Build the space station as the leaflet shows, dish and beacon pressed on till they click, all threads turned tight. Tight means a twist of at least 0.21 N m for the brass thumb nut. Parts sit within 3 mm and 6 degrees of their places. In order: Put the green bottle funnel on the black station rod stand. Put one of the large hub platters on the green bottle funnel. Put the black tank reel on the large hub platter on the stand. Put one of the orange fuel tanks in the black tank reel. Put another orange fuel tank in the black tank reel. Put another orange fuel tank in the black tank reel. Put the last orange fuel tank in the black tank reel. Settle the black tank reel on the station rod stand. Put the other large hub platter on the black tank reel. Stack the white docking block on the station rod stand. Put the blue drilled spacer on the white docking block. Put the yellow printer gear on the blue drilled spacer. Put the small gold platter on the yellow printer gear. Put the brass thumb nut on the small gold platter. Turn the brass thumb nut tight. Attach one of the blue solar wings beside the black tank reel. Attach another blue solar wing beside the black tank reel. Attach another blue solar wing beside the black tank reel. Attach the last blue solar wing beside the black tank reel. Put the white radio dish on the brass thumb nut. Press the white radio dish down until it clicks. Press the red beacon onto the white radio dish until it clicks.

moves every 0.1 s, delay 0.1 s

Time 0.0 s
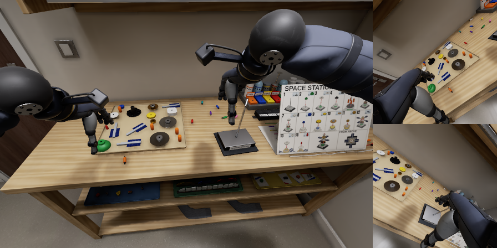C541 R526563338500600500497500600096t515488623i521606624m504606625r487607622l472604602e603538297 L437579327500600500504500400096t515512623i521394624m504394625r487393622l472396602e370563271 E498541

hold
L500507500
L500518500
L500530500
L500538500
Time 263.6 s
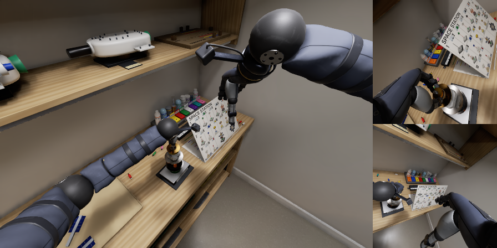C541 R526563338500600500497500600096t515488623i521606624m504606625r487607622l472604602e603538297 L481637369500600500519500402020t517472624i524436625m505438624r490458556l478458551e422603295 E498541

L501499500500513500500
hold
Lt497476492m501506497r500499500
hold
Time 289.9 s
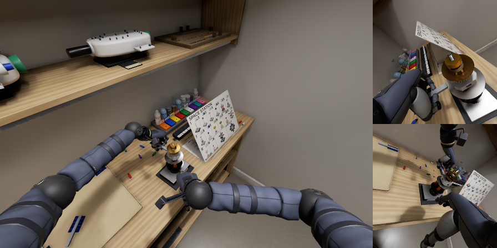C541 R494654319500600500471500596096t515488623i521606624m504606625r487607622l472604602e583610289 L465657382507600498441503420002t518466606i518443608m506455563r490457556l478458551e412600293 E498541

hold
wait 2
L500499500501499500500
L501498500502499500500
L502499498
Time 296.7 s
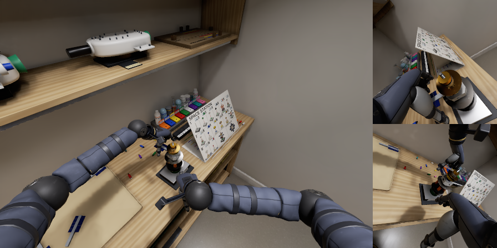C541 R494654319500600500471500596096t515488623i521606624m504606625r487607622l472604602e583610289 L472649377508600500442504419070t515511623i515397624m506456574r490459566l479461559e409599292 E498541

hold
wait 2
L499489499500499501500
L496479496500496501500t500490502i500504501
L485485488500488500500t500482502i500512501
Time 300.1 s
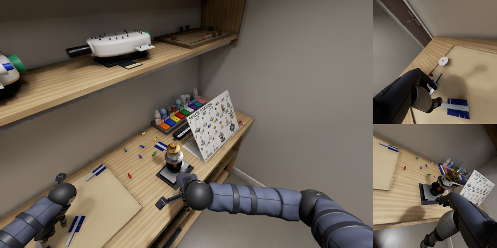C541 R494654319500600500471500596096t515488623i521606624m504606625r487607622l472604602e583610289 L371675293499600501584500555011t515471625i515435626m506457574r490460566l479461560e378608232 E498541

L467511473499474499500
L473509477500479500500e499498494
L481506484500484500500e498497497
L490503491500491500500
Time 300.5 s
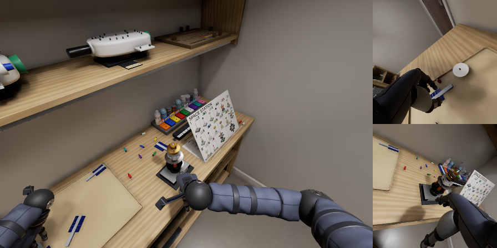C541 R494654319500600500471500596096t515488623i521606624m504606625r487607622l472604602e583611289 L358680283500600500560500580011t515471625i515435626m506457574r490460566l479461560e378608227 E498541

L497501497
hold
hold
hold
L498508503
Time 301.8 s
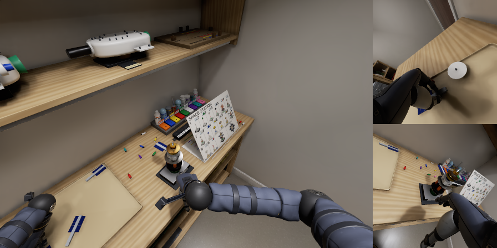C541 R494654319499600500471500596096t515488623i521606624m504606625r487607622l472604602e582611289 L354690283499600500556501583002t515466625i516441627m506457574r490460566l479461560e380612232 E498541

L500505500t501492496i501508496m500500497r500500497l500500498
hold
Lt501490498i502511497m500500497r500500497l501500497
Lm500500497r500500497
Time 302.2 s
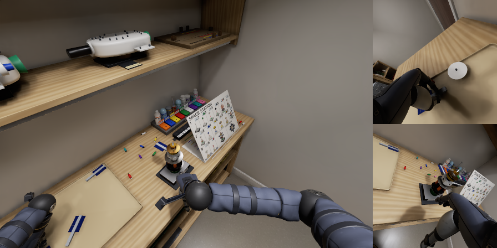C541 R494654319500600500471500596096t515488623i521606624m504606625r487607622l472604602e583611289 L354690283499600499556501583000t515465624i516442625m506456572r490460564l479461558e381612232 E498541

Lm500500497r500500497l501499497
L501504501
L503502500m500500497r500500497l500500498
L506501499m500500497l500500498
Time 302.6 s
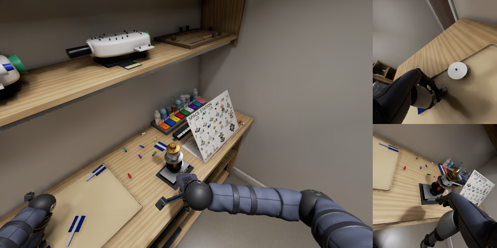C541 R494654319499600500471500596096t515488623i521606624m504606625r487607622l472604602e583611289 L354690283499600499556501583000t515464625i516442626m506456569r490460561l479460555e381612232 E498541

L509501498
L511501497t500493498i501508498r500499499
L508501498t500498499i500503499m500500501r500499500l500500501
Lt500501500i500499500r500500501
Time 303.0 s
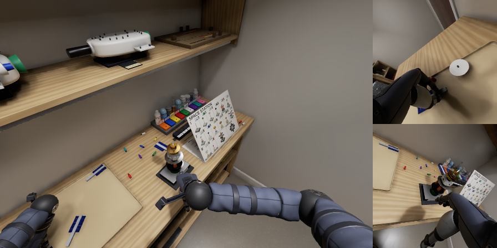C541 R494654319500600500471500596096t515488623i521606624m504606625r487607622l472604602e583611289 L357690282499600500556501583000t515464625i516442627m507456566r491460559l479460553e381613230 E498541

Lt500502500i500498500
Lt501503500i500496500
Lt500504500i499495500
Lt500508499i499491499m500500502r500500502l500500502
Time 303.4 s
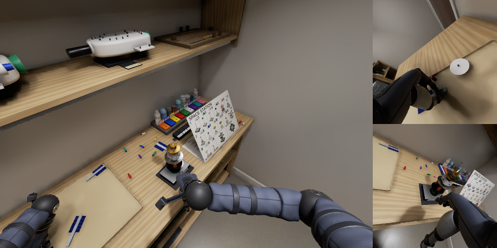C541 R494654319500600500471500596096t515488623i521606624m504606625r487607622l472604602e583611289 L358690282499600499556501583003t515467625i516440626m507456567r491460560l479460554e381613230 E498541

Ll501501503
Lt500507499i499493499m500500502
Lm500500502r499500502l500501502
L500498500t501500500i499500500m500500505r499500504l500500503
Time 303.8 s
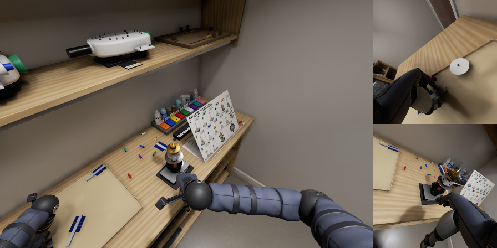C541 R494654319500600500471500596096t515488623i521606624m504606625r487607622l472604602e583610289 L358690282499600499556501583015t515474624i515432625m507456569r491460562l479461557e382613230 E498541

L501491500t500495500i500502500l500500502
L500484500t501491499i501507499m499500500r500499499l500499499
L500479500t500498500i500502500m500500501r500500501l500500501
L500477499t500499500i500502500m500500501r500500501l500500501
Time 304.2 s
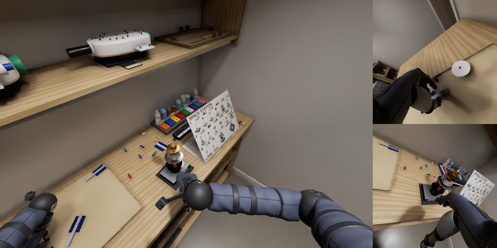C541 R494654319500600500471500596096t515488623i521606624m504606625r487607622l472604602e583610289 L358686282499600500556501583008t516469623i516435625m506456572r490460564l479461558e380612229 E498541

L500480500t500497499i500504499m500500499r500500499l500500499
L500484500t500501500i500500501m500500501r500500501l501500500
L500491500t500497499i500503499m500500499r500500499l501500499
Lt500502501i500499501m500500502r500500502l500500501
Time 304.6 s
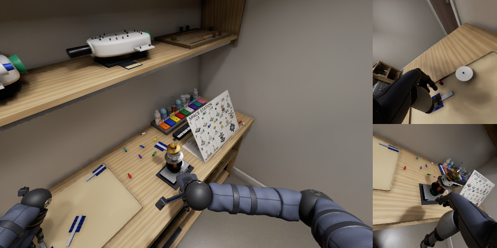C541 R494654319500600500471500596096t515488623i521606624m504606625r487607622l472604602e583611289 L358678282499600500556501583007t515468623i515436625m506457573r490460565l479461559e378609227 E498541

Lt500503501i500499500l500500501
hold
hold
Lt499505501i499494501
Lt500516503i499481503
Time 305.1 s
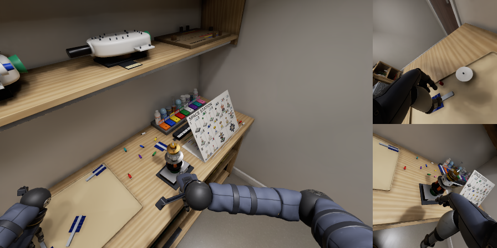C541 R494654319500600500471500596096t515488623i521606624m504606625r487607622l472604602e583611289 L358678282499600499556501583010t515471624i515435625m506457574r490460566l479461560e378608227 E498541

Lt500530501i499476502
Lt500533499i499469498
Li501482497
Lt500512498i501485497
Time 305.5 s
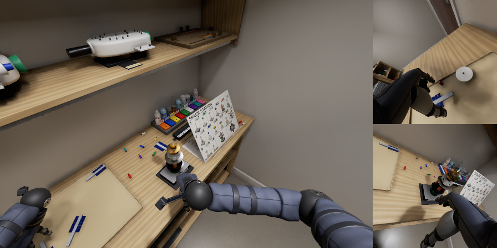C541 R494654319500600500471500596096t515488623i521606624m504606625r487607622l472604602e583611289 L358678282499600499556501583050t515498626i514410627m506457574r490460566l479461560e378609227 E498541

Lt500507498
Li500493498
hold
L501500499t500493501i500504501
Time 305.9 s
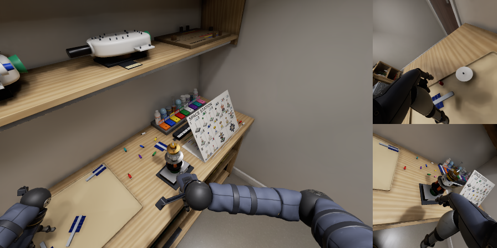C541 R494654319500600500471500596096t515488623i521606624m504606625r487607622l472604602e583611289 L358678282499600499556501583069t515511623i515397625m506457574r490460566l479461560e378609227 E498541

L508506494501502501500t500485501i500512501e499499493
L517513488503503503500t500484499i500512501e502501485
L520516485503503504500t500488494i500511495
L518514486503503503500t501489487i500511488
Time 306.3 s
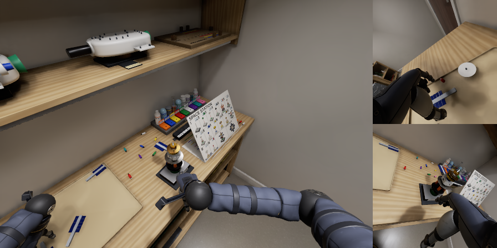C541 R494654319500600500471500596096t515488623i521606624m504606625r487607622l472604602e583611289 L363681279497600502558500581049t515496623i515408625m506457574r490460566l479461560e378609224 E498541

L511509491t501490485i501512483
Lt501489488i501510487
Lt501487494i501510494
Li501510499
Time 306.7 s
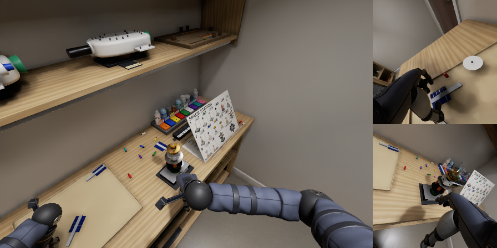C541 R494654319500600500471500596096t515488623i521606624m504606625r487607622l472604602e583611289 L366684276495600504560500580028t516483608i516423608m506457574r490460566l479461560e379610220 E498541

Lt501493500i501506500
Lt500500499i500501499m500500499r500500499l500500499
Lt499504500i500503500m499500500r500499500
Lt500499500i500504500r500500501
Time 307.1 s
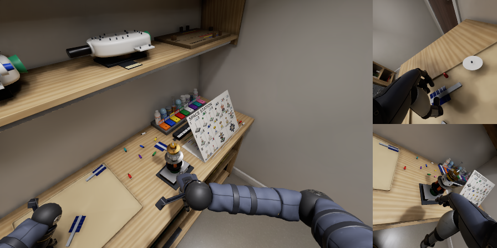C541 R494654319500600500471500596096t515488623i521606624m504606625r487607622l472604602e583611289 L366684276495600504560500580017t517475607i517430608m506457574r490460566l478461559e379610220 E498541

Lr500500501
Lt501496500l501500501
Lt500500499m501500500
L499501501t500498499i501504499m501500499r500500498l500500499
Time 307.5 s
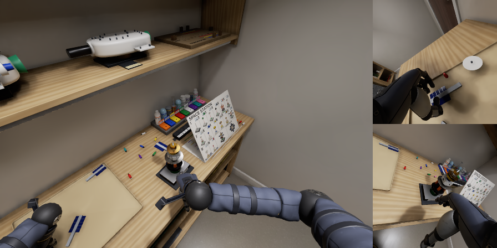C541 R494654319500600500471500596096t515488623i521606624m504606625r487607622l472604602e583611289 L366684276495600504560500580014t517474607i517434608m506457574r490460566l479461560e380610220 E498541

L494506505t500501499i500501499m501500500r500500499l500499500
L488512510500501501500t500498499i500503498m500500499r500500499l500500499
L487517511t501498500i500499500m500500501r500500501l500500501
L489519509t500499500i500502500m499500500r500500501l501500500
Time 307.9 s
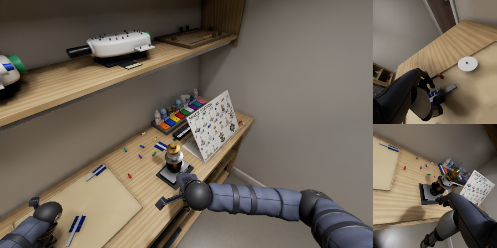C541 R494654319500600500471500596096t515488623i521606624m504606625r487607622l472604602e583611289 L363687278494600504560500580012t517474606i518436607m507457574r490460565l479461559e380611223 E498541

L494518505t500498501i500502501m500500501l500500501
L498516501t500496501i500504501
L500510500i500504501
L500503500t500496500i500505500
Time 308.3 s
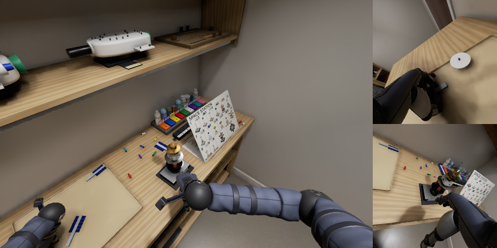C541 R494654319500600500471500596096t515488623i521606624m504606625r487607622l472604602e583611289 L360695281494600504561500580007t517470606i518438608m506457574r490460566l478461560e383614227 E498541

Lt500497500i500505500
Lt500497500i501505500
Lt500497500i500505500
Lt500500499i500501499
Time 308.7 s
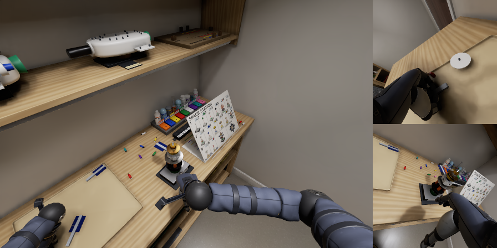C541 R494654319500600500471500596096t515488623i521606624m504606625r487607622l472604602e583611289 L360695281494600504561501580002t517467607i518442608m507457574r490460566l478461560e383615227 E498541

Lt501498498i501503498m500500498r500500498l501500498
Lt501497498i501504498m500500497r500500497
Lm500500497l501500497
Lt500497499m500500497r500500497l501500497
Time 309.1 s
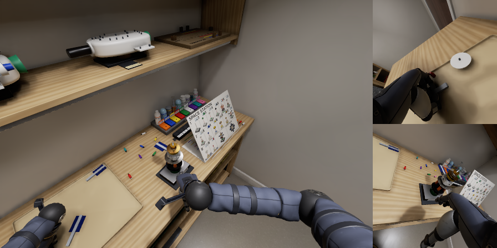C541 R494654319500600500471500596096t515488623i521606624m504606625r487607622l472604602e583611289 L360695281494600504561501580001t518466606i519443607m507457572r490460564l479461558e383615227 E498541

R500502500 Lm500500497r500500497
R500511500 Li501505498m500500497r500500497l501500498
R500523500 Lm500500497r500500497l500500498
R499534500e498508493
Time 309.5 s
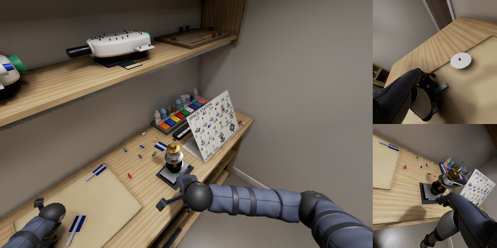C541 R494658319500600500471500596096t515488623i521606624m504606625r487607622l472604602e583611288 L360695281494600504561501580001t518466606i519443607m507457568r490460561l480461555e383615227 E498541

R499539500 Lm500500497r500499497l500500498
R500534500
R500525500 Lm500500497r500499498l500499498
R500512500
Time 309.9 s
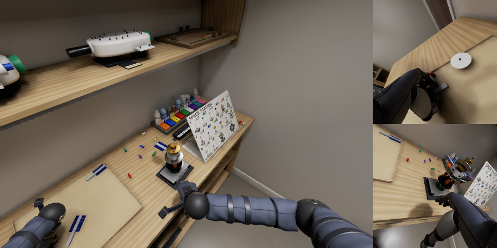C541 R494672319500600500471500596096t515488623i521606624m504606625r487607622l472604602e582615284 L360695281494600504561501580001t518466606i519443607m507457565r491459558l479461553e383615227 E498541

R500503500 Lm500499498r499499498
hold
Lm500498499r499499499l500499499
L500500500
L500493500
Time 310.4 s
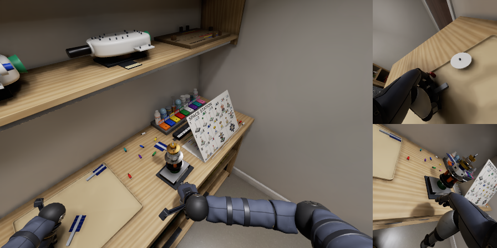C541 R494674319499600500471500596096t515488623i521606624m504606625r487607622l472604602e582616283 L360695281494600504561500580002t518466606i519443607m507455563r490458556l478459551e383615227 E498541

L501484500
R500500500 L507477504500502500500e491490497
L515476509500506500500
L528480517500511500500
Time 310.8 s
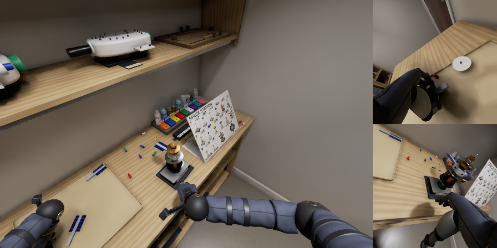C541 R495674319500600500471500596096t515488623i521606624m504606625r487607622l472604602e582616283 L361689282494600504562500579002t518466606i519443608m507455562r490458556l478459551e381612226 E498541

L539484523500516500500
L544486527500518500500
L544487528500519500500
L545487528500519500500
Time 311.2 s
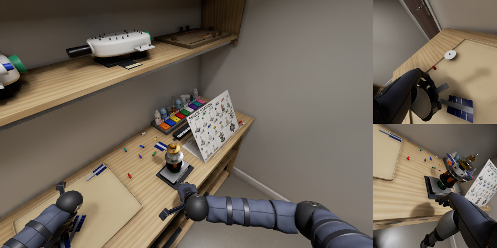C541 R494674319500600500471500596096t515488623i521606624m504606625r487607622l472604602e582616283 L376682291495600506577500564002t518466606i519443608m507455562r490458556l478459551e382614229 E498541

L545486528500518499500e510508523
L545486528500518499500e511507525
L544486528500519500500e513507526
L545487528500519500500e515507526
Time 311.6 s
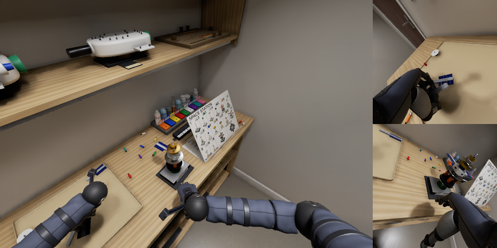C541 R494674319500600500471500596096t515488623i521606624m504606625r487607622l472604602e582616283 L398675305497600507593500537002t518466606i519443608m507455562r490458556l478459551e387617239 E498541

L545487528500518500500e511501532
L545486528500518500500e505492539
L545486528500519499500e505489541
L544486528500519499500e511491538
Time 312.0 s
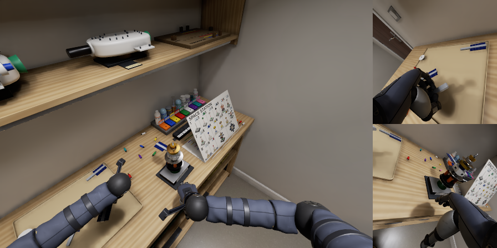C541 R494674319500600500471500596096t515488623i521606624m504606625r487607622l472604602e582616283 L417669317498600507600501510002t518466606i519443608m507455562r490458556l478459551e391618253 E498541

L544487527500519499500e518496533
L545486527500518500500e522498530
L545486528500518500500
L545487529500518500500
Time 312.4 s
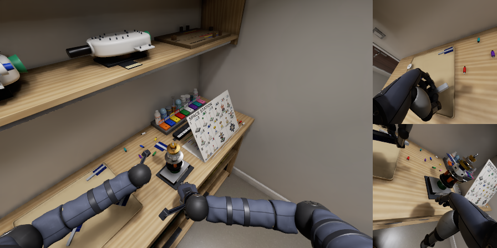C541 R494674319500600500471500596096t515488623i521606624m504606625r487607622l472604602e582616283 L437663329501600507598501482002t518466606i519443608m507455562r490458556l478459551e399615268 E498541

L544488528500518499500
L541489527501517499500
L538490526501516500500e523492524
L534492525500513500500e522491522
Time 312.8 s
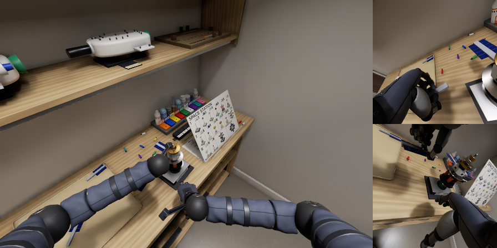C541 R494674319500600500471500596096t515488623i521606624m504606625r487607622l472604602e582616283 L455658341503600507590500457002t518466606i519443608m507455562r490458556l478459551e410614279 E498541

L530495523500511499500e521493517
L524499520500508499500e518495512
L518502517501505500500e515496510
L510502509
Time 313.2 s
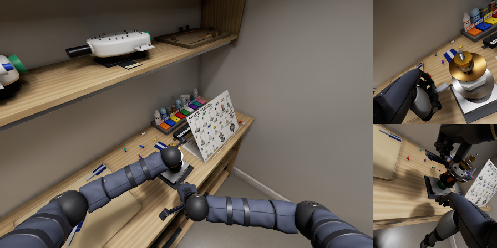C541 R494674319500600500471500596096t515488623i521606624m504606625r487607622l472604602e582616283 L467657351504600506583500444002t518466606i519443608m507455562r490458556l478459551e419610287 E498541

L503500503500501500500
hold
hold
hold
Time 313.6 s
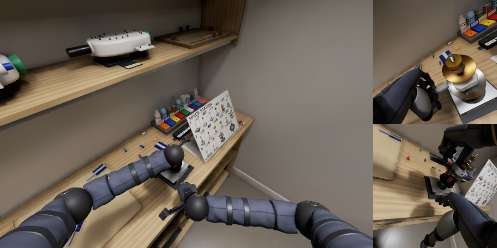C541 R494674319500600500471500596096t515488623i521606624m504606625r487607622l472604602e582616283 L469657353504600506582500443002t518466606i519443608m507455562r490458556l478459551e422610289 E498541

hold
R491498492
R481496483
R471494475500499499500e475509500
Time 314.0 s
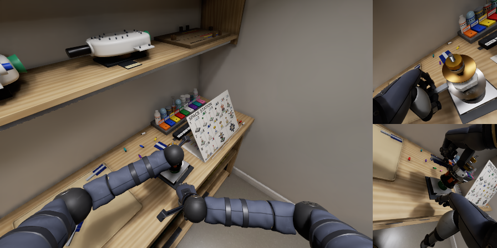C541 R492674317499600500471500596096t515488623i521606624m504606625r487607622l472604602e581616283 L469657352504600506582500443002t518466606i519443608m507455562r490458556l478459551e421610289 E498541

R464493470500498499500e469510500
R462492468e466511498
R465493470500499500500e466511496
R472494476e472508495
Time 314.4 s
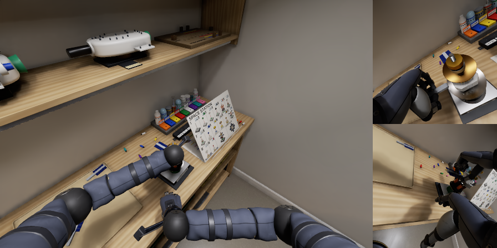C541 R477671304500600500470500595096t515488623i521606624m504606625r487607622l472604602e568621283 L469657352504600506582500443002t518466606i519443608m507455562r490458556l478459551e422610289 E498541

R481496483500499500500e480505496
R490498491
hold
hold
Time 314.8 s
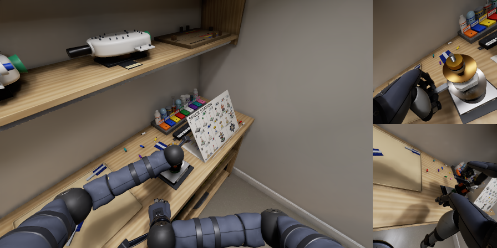C541 R470669298500600500468500595096t515488623i521606624m504606625r487607622l472604602e559624281 L469657352504600506582500443002t518466606i519443608m507455562r490458556l478459551e422610289 E498541

hold
hold
hold
L500499500502500503500
L500498500503500505500
